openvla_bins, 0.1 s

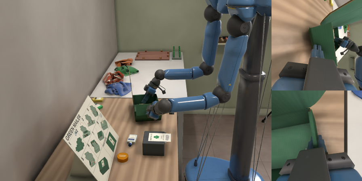R 56 75 1963, -49 81 32, -6 -40 92, 13. L 78 136 1660, -32 24 92, 29 -90 33, 2. Base. Camera 871, -4 -92 -39

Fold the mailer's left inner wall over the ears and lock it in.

128 128 128 128 128 128 11 127 123 135 128 128 128 113 128 128 128
